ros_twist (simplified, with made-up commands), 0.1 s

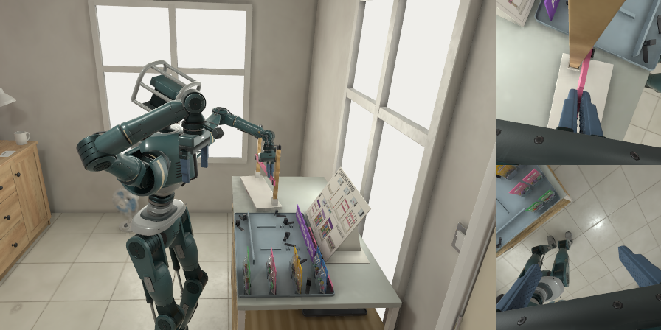R 333 -338 509, 1 0 -100, 0 -100 0, 110. L 362 461 167, 19 -30 -94, -85 -53 0, 5. Base. Camera 779 -1202 933, -29 88 -38, 95 32 3

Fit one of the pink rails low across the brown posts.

right_twist: {linear: {x: 0.000, y: 0.000, z: 0.000}, angular: {x: 0.00, y: 0.00, z: 0.00}}
right_gripper: {position: 0.110}
left_twist: {linear: {x: 0.000, y: 0.000, z: 0.000}, angular: {x: -0.04, y: -0.04, z: 0.00}}
left_gripper: {position: 0.018}
cmd_vel: {linear: {x: 0.000, y: 0.000}, angular: {z: 0.00}}
